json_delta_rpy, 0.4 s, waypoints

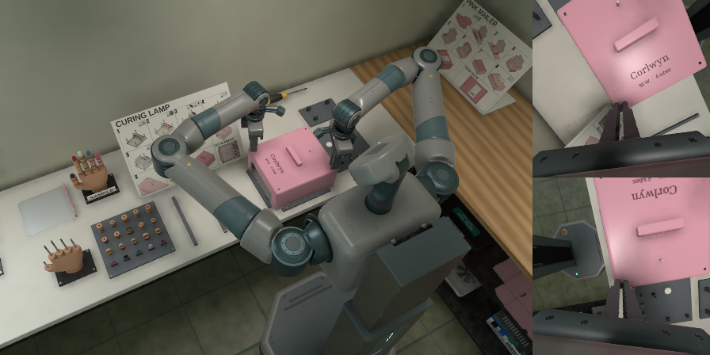R 380 -130 127, 0 0 -100, 94 -33 0, 8. L 574 86 126, 1 0 -100, -93 38 -1, 8. Base. Camera -354 589 1464, 49 -30 -82, -47 -88 4

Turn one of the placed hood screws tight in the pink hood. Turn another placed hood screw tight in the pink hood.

{"right": {"position": {"x": 0.6, "y": 1.0, "z": 0.2}, "rotation": {"roll": 0.2, "pitch": -0.3, "yaw": -57.3}, "grip": 0.00}, "left": {"position": {"x": -1.9, "y": -2.9, "z": 0.0}, "rotation": {"roll": -0.4, "pitch": 0.4, "yaw": -57.8}, "grip": 0.00}, "base": {"forward": 0.0, "left": -0.1, "turn_left": 0.0}}
